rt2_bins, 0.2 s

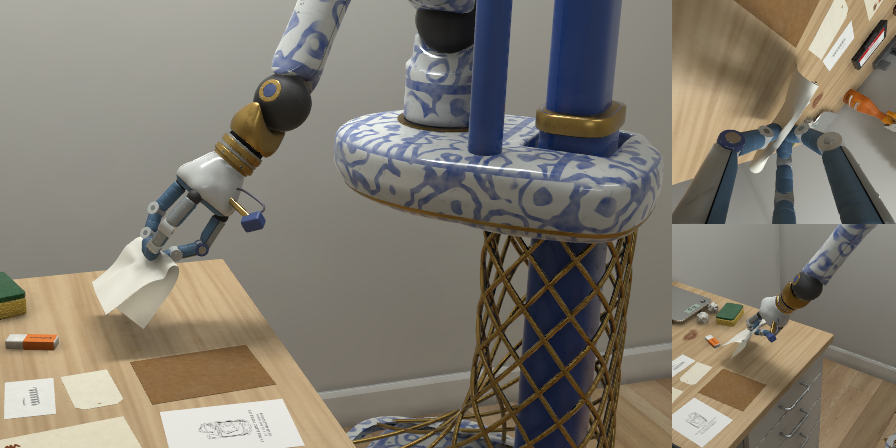R 223 612 865, 48 48 -74, 52 52 68, 0, tips 0 -11 146, 5 3 144, -6 4 144. Camera -562 1726 1362, 41 -86 -32, -90 -44 2

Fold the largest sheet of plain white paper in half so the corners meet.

0 125 123 113 135 120 117 255 128 128 128 128 128 128 128 128 128
